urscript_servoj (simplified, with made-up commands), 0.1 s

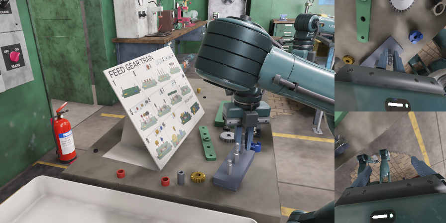R joints 122 73 -99 137 -67 98 -115, 288 -260 988, 0 0 -100, 0 -100 0, 110. L joints 124 47 -120 135 -76 72 29, 313 167 907, -1 0 -100, -76 -65 0, 16. Torso joints 315. Base. Camera 93 777 1274, 57 -72 -39, -79 -61 -2
right: servoj([2.1325, 1.2714, -1.7234, 2.3844, -1.1764, 1.7139, -2.0126])
right: rq_move(0)
left: servoj([2.1605, 0.8242, -2.1031, 2.3513, -1.3326, 1.2511, 0.5130])
left: rq_move(217)
set_torso([0.315])
set_base([0.000, 0.000, 0.0000])

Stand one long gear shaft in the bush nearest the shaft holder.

left: rq_move(255)
